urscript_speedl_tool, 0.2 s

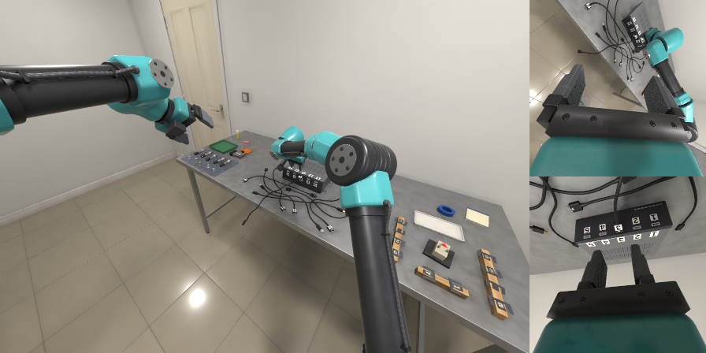R 165 460 768, 27 90 35, -79 0 62, 40. L -211 191 530, 43 67 60, 85 -52 -3, 94. Camera 639, 0 57 82, 100 0 0

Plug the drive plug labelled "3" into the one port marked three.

speedl(in_tool([0.019, 0.003, -0.125, -0.03, -0.67, 0.02]), a=5) # right
rq_move(147) # right
speedl(in_tool([0.000, 0.000, 0.000, 0.00, 0.00, 0.00]), a=5) # left
rq_move(0) # left
